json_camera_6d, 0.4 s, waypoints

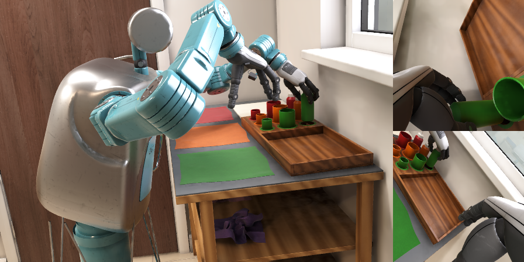R 135 -76 1030, 9 96 28, 88 -21 43, 96, tips 15 -12 123, 21 106 124, 4 106 125. L 361 -107 1406, 53 70 49, -52 -19 83, 34, tips 16 -21 124, 22 -69 125, 4 -71 126. Base. Camera 442, -9 -96 -28
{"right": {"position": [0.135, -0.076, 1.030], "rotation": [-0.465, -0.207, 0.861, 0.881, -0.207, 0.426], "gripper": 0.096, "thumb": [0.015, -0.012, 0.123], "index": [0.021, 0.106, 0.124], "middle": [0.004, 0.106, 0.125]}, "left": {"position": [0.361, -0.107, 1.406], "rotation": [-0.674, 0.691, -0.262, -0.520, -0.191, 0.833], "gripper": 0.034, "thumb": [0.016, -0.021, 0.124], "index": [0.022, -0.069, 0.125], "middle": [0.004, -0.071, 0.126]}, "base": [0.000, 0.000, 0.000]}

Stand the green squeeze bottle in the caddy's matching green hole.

{"right": {"position": [0.134, -0.076, 1.029], "rotation": [-0.464, -0.207, 0.861, 0.881, -0.207, 0.425], "gripper": 0.096, "thumb": [0.015, -0.012, 0.123], "index": [0.021, 0.106, 0.124], "middle": [0.004, 0.106, 0.125]}, "left": {"position": [0.360, -0.102, 1.408], "rotation": [-0.674, 0.691, -0.262, -0.519, -0.191, 0.833], "gripper": 0.019, "thumb": [0.016, -0.040, 0.119], "index": [0.020, -0.059, 0.122], "middle": [0.005, -0.064, 0.123]}, "base": [0.000, 0.000, 0.000]}
